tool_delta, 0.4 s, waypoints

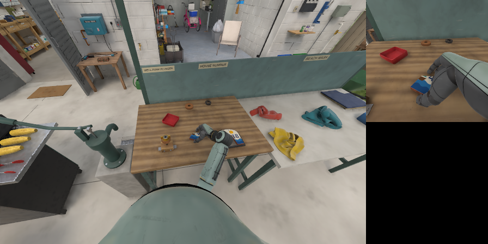R 95 714 513, -57 81 11, 20 0 98, 53, tips 19 7 149, 19 105 150, 8 53 89, -13 48 80. Base. Camera 739, 0 74 67, 100 0 0

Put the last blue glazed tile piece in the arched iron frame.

R499500502500500500493t500506500i500495500m500500500r500500500 B500500500
